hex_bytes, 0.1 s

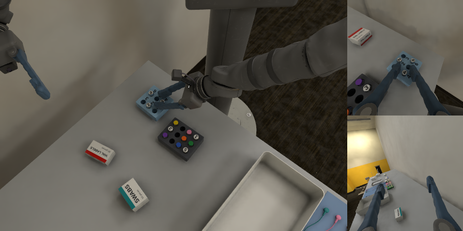R -334 427 253, 40 7 -91, -91 7 -40, 124. L -75 741 449, -73 65 20, 26 0 97, 26. Camera 790, -4 88 47, 100 5 0

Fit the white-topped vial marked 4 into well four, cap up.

80080080080080080000081C8037E7800800800C95
